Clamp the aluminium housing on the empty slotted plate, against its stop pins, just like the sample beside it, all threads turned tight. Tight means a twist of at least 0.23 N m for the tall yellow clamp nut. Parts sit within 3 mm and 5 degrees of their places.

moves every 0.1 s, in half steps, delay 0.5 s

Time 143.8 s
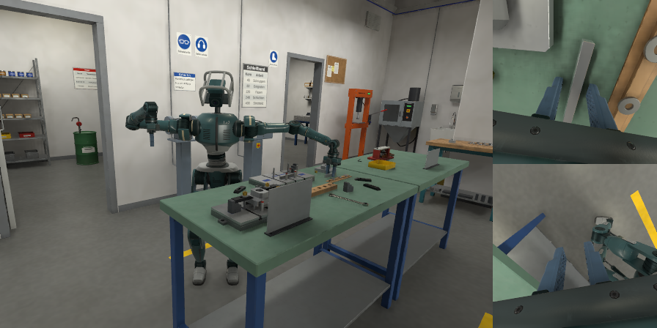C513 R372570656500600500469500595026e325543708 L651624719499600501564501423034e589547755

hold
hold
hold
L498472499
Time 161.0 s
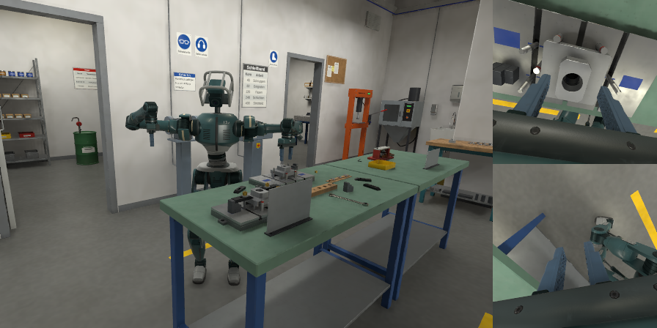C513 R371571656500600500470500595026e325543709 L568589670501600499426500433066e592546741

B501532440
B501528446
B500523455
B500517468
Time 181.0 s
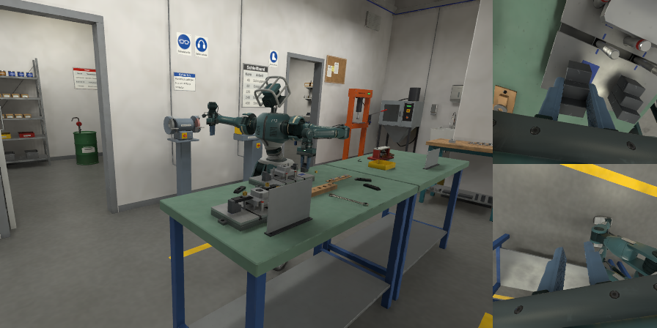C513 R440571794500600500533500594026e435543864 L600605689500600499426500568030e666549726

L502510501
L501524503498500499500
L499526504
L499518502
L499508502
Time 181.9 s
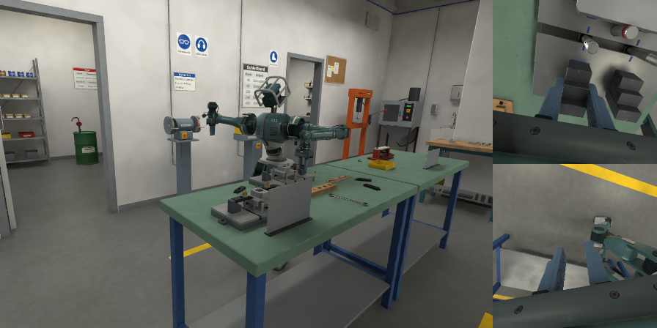C513 R440570794500600500533500594026e435543864 L598609691500600499434500575030e665550725

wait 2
L500500500500500500514
L500502500
hold
L500502500
L500502500
hold
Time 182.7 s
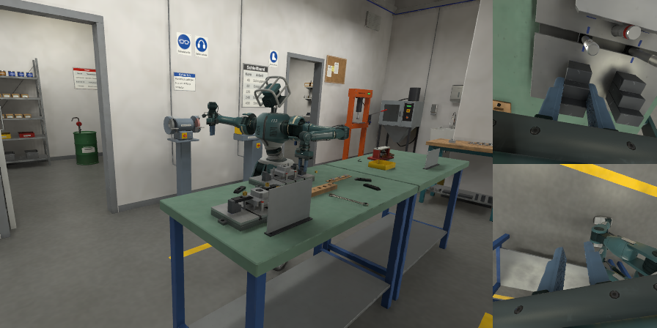C513 R440570794500600500533500594026e435543864 L598610691500600499434500575030e665550725

hold
L500474500
L502446501
L516426498500494500500
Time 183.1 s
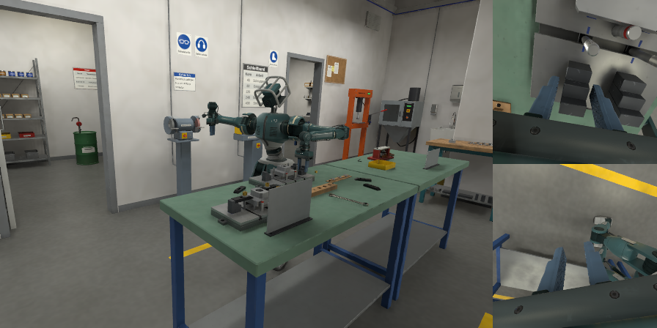C513 R440570794500600500533500594026e435543864 L598610691500600499434500575044e665550725

L534424491500486500508
L563454481502476501500
L588492472502466501500
L604518466500460500500
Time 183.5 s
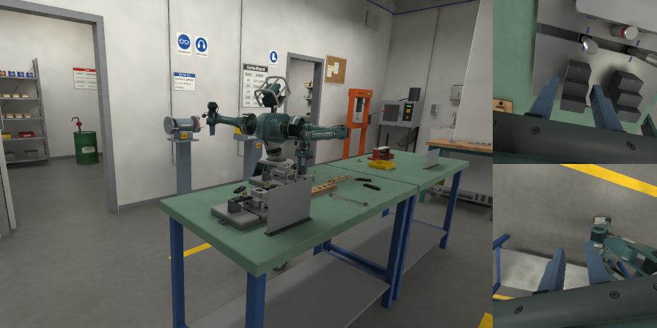C513 R440571794500600500533500594026e435543864 L598607691500600499434500575044e665550725

L608526463501458498500e523498549
L608528463501456498500
L608528463500456500500
L610530464500458500500
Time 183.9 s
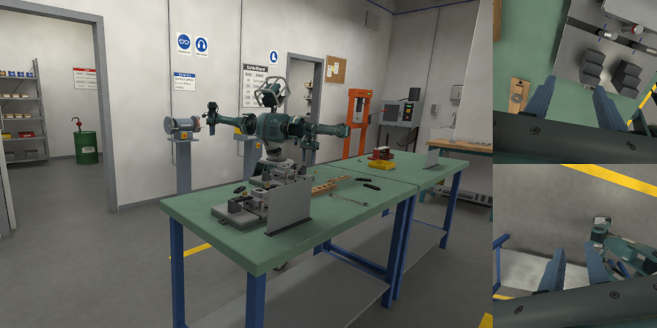C513 R440571794500600500533500594026e435543864 L608595688499600500425500566052e668548730

L610530464500458500500
L608530463500456500500e502504504
L608528463500456500500
L607528461500458500500
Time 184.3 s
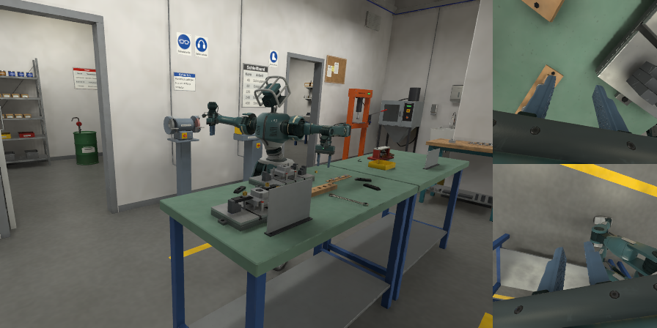C513 R440570794500600500533500594026e435543864 L630600680500600500408500539052e673547740

L609530462501458498500
L606530462501458498500
L605530464501458498500
L600528465498460499500
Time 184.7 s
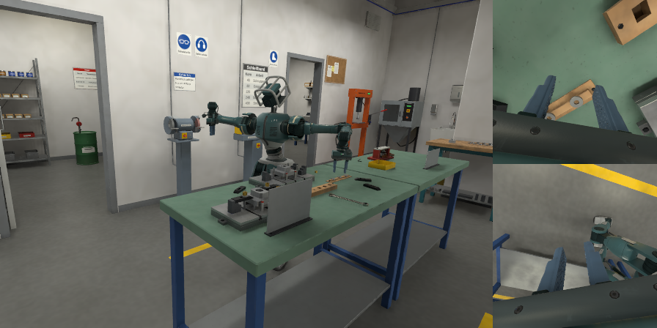C513 R440570794500600500533500594026e435543864 L654607672499600501400499508052e675547744

L592526465498464499500
L577522470500470500500
L559518476500476500500
L534512484499484497500
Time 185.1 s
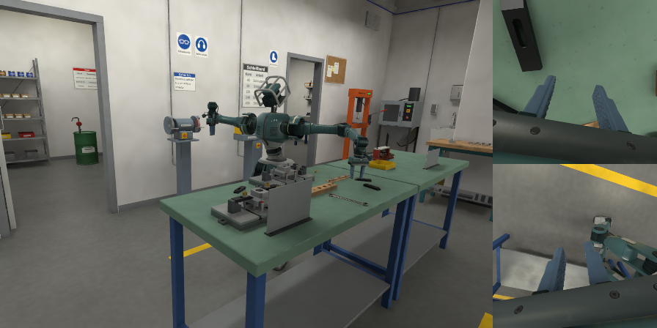C513 R440571794500600500533500594026e435543864 L677613664499600501403500477052e673547738

hold
L499500497500500500500
hold
hold
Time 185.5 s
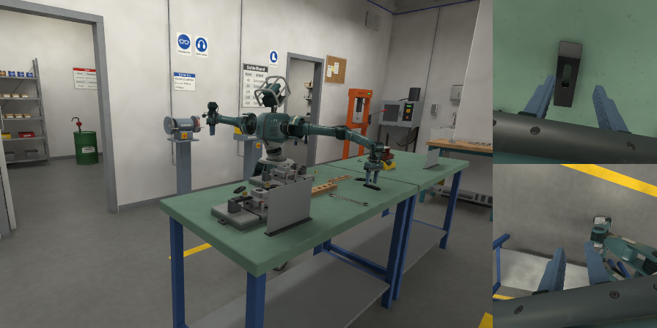C513 R440570794500600500533500594026e435543864 L696617658499600501412500453052e666550726

hold
hold
L497510505498500499500
L494520513
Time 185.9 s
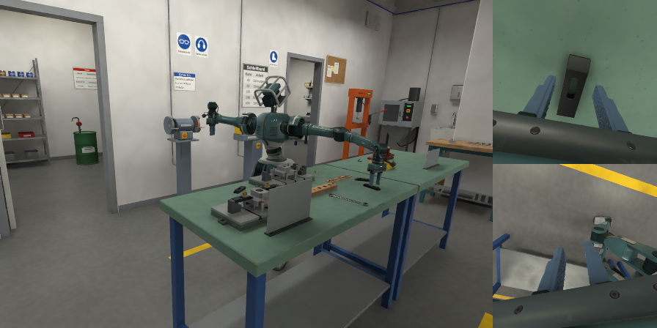C513 R440570794500600500533500594026e435543864 L699618656500600501414501449052e661552720

L495524518497500498500
L493522517
L493512510
L498504503
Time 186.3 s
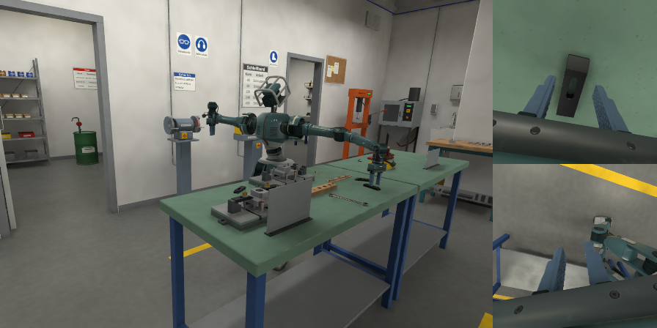C513 R440570794500600500533500594026e435543864 L699618656500600501414500449052e661552719

hold
L500500500500500500460
L500500500500500500460
L500500500500500500460
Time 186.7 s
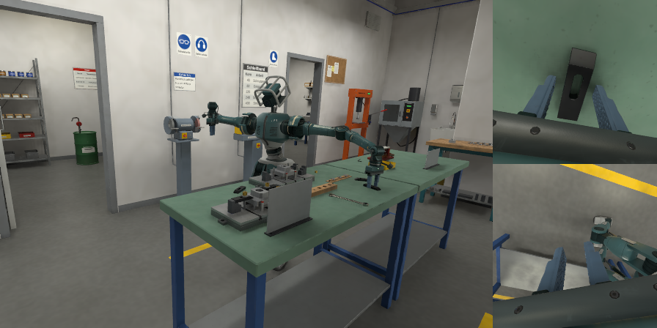C513 R440570794500600500533500594026e435543864 L697623660501600499414500449052e666550726

L500500500500500500463
hold
hold
hold
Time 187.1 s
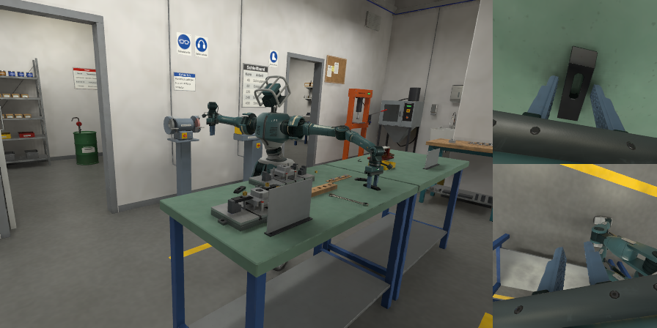C513 R440570794500600500533500594026e435543864 L697623660501600499414500449041e666550726

hold
L500474500
L500444500
L496410502
L489388505500504500500e515494524
L466390509500514500500e516498530
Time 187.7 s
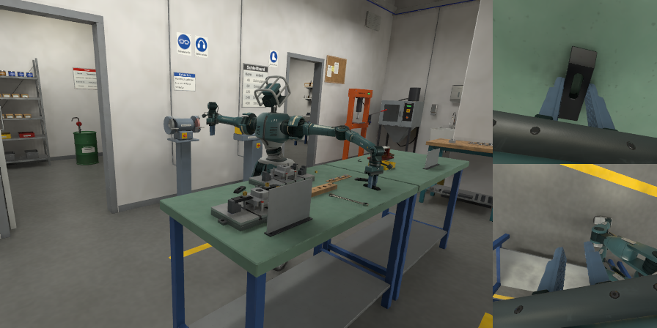C513 R440570794500600500533500594026e435543864 L698623660501600499414500449029e666550726

L438408514500522500500
L410442520500532500500
L394472523502540501500
L385492522502542501500
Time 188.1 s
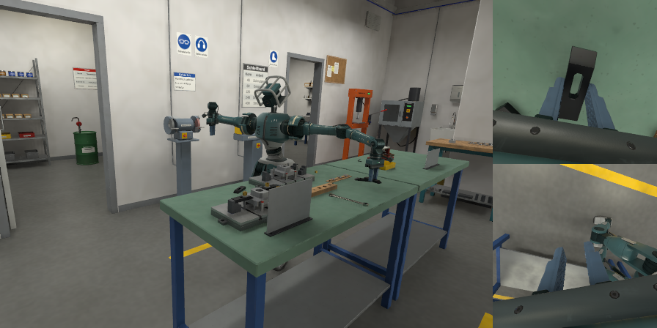C513 R440570794500600500533500594026e435543864 L697613660501600499414501449029e668548729

L382498523502542501500
L381500525502544501500e505506511
L381500525502544501500
L382502523502542501500
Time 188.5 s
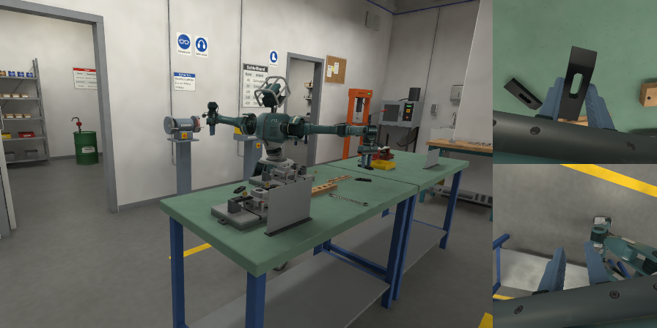C513 R440570794500600500533500594026e435543864 L682594663501600498406501466029e672547737

L382502523503542502500
L382502523503544502500
L381500525502544501500
L382500523502542501500
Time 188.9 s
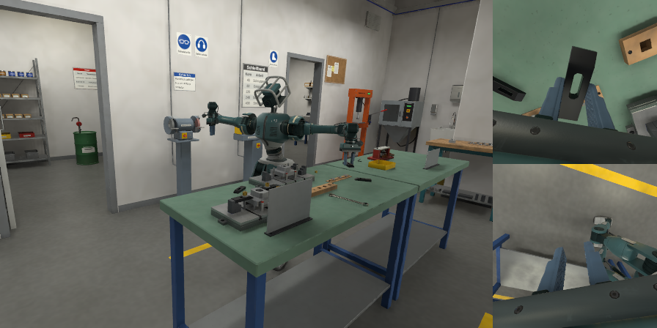C513 R440570794500600500533500594026e435543864 L658593668501600499400501497029e674547742

L384498524502542501500
L384498524502542501500
L385498522499542502500
L390500521499540502500
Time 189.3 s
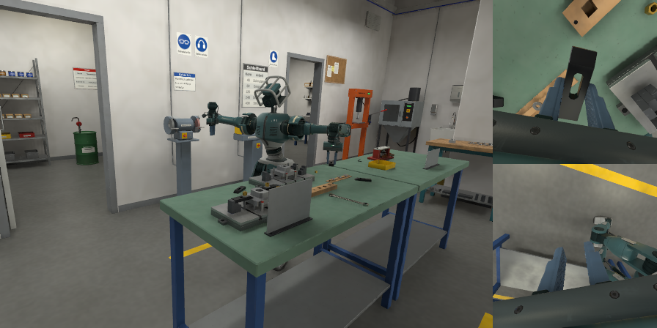C513 R440570794500600500533500594026e435543864 L634593673501600500404501528029e672547738

L401500519502536501500
L428504515502526501500
L456508509500516500500
L481506504500508500500
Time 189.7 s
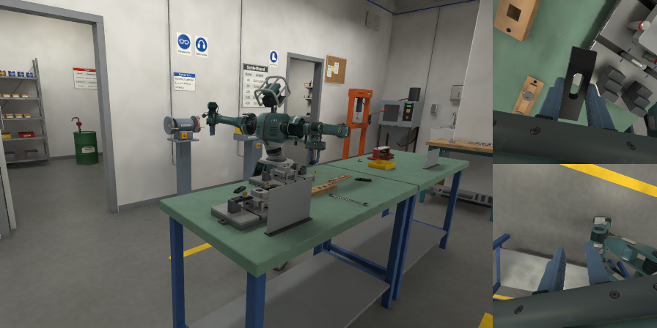C513 R440570794500600500533500594026e435543864 L609593679500600500417500556029e667548728

hold
L500498500
hold
hold
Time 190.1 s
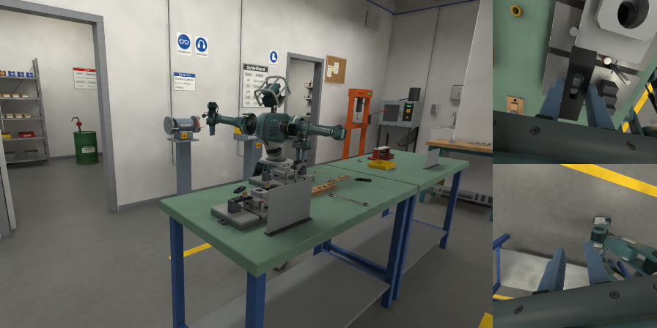C513 R440571794500600500533500594026e435543864 L591594683500600501432500573029e658550716

L500502500499500502500
L500508500
L500510500499498502500
L500510500
L500510500
L500510500
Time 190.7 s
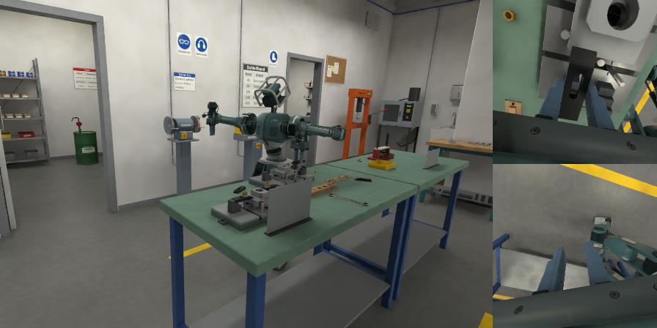C513 R440570794500600500533500594026e435543864 L589595683500600501434499575029e656551714

L500510500
L500510500
L500510500
L500510500
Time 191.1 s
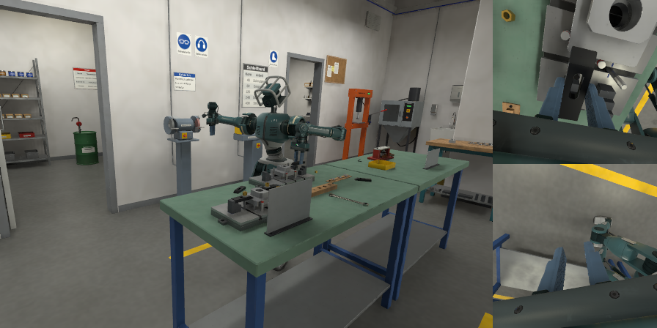C513 R440570794500600500533500594026e435543864 L589597683499600500433499574029e657551715

L500510500
L500510500
L502510501
L503510502
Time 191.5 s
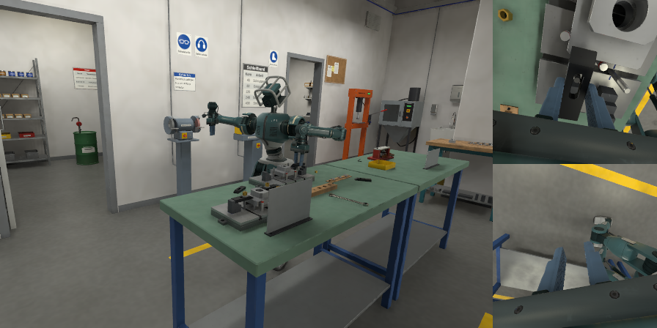C513 R440570794500600500533500594026e435543864 L589599683499600500433499574029e657551715

L502508501
L499508502
L499506502
hold
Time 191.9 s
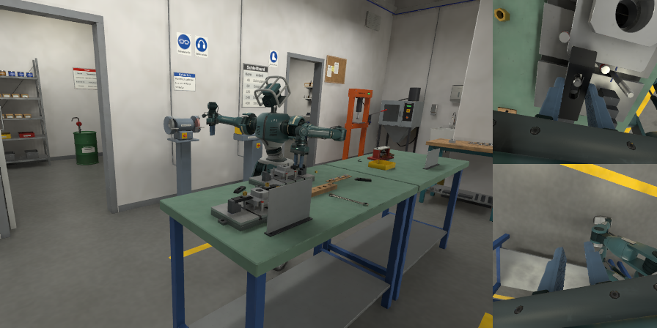C513 R440570794500600500533500594026e435543864 L589602683499600500433499574029e657551716

hold
L500498500
hold
hold
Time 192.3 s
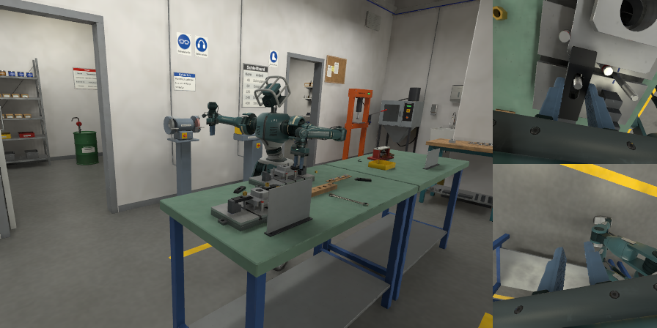C513 R440570794500600500533500594026e435543864 L590604683499600500433499574029e658552716

hold
L500500500500500500515
L500502500
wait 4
L502474501
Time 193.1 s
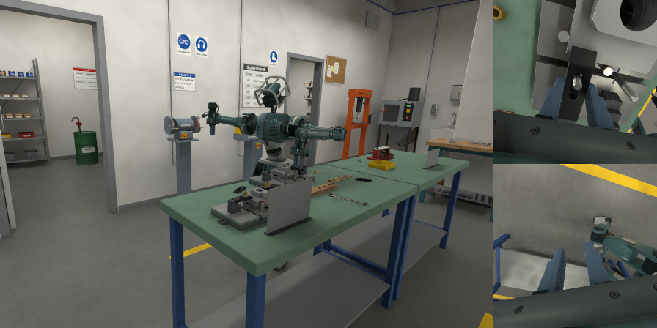C513 R440570794500600500533500594026e435543864 L589604683499600500433499574032e658552716

L504446501498498499500
L518432505500490500500
L541438508500478500508
L571468513500462500500
L593504516500450500500
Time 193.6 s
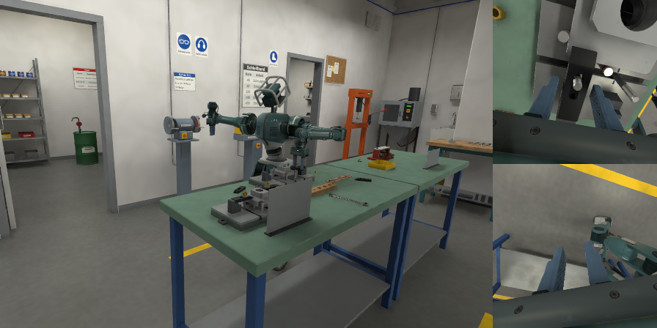C513 R440570794500600500533500594026e435543864 L589605683499600500433499574044e658552716

L604524516502444501500
L606528517503442499500
L606530517503442499500e537484589
L604530516500442500500e528486585
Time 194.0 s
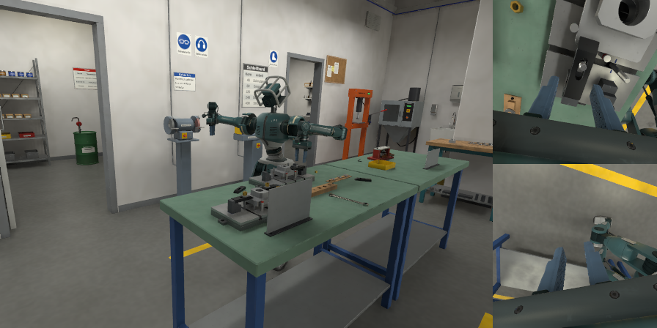C513 R440571794500600500533500594026e435543864 L594592684499600499427500569045e660550718

L604528516500442500500e523484585
L606528517501442498500e515486575
L607528515501442498500e512488570
L605530514500442500500e506490559
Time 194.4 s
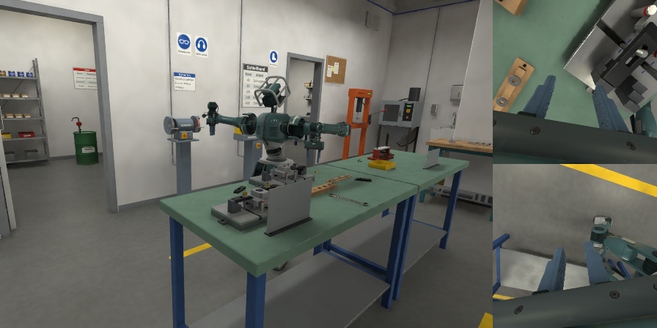C513 R440570794500600500533500594026e435543864 L615595687499600500406499535052e672546737

L606530517500442500500e504492553
L606528517501442498500e501494542
L606528517501442498500e501500532
L604528516500442500500
